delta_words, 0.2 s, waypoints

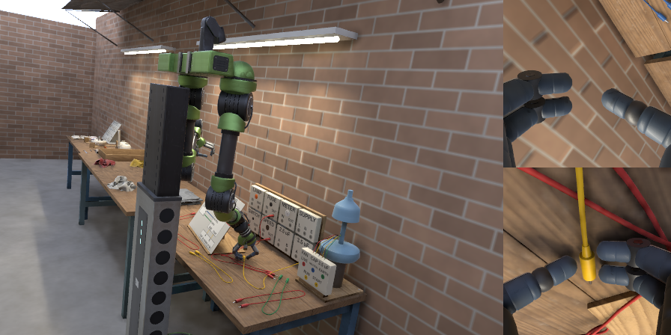R 69 804 1775, 0 98 18, -100 1 -3, 16, tips 0 -17 129, 12 16 130, -12 17 131. L -204 388 2258, 64 66 39, -77 55 33, 24, tips 0 21 130, 12 -20 131, -12 -20 131. Base. Camera 808, 2 19 98, 99 -13 0

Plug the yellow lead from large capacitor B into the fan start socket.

R down 3 open 1t500500500i500500500m500501500 L right 0 open 1t500500500i500500500m500500500 B500500500
